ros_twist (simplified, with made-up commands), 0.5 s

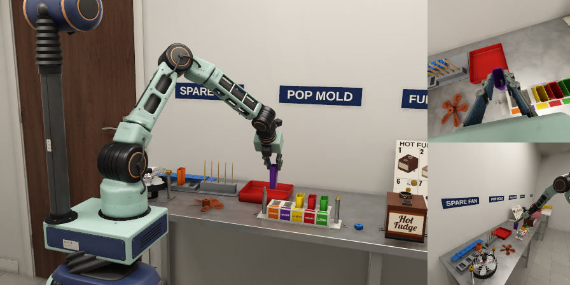R 608 -305 193, 68 1 -73, 1 -100 0, 27. Base. Camera -984 -654 615, 92 34 -20, 35 -94 0

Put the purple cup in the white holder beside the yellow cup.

twist: {linear: {x: -0.099, y: -0.129, z: -0.039}, angular: {x: 0.00, y: 0.00, z: 0.00}}
gripper: {position: 0.024}
cmd_vel: {linear: {x: 0.000, y: 0.000}, angular: {z: 0.000}}
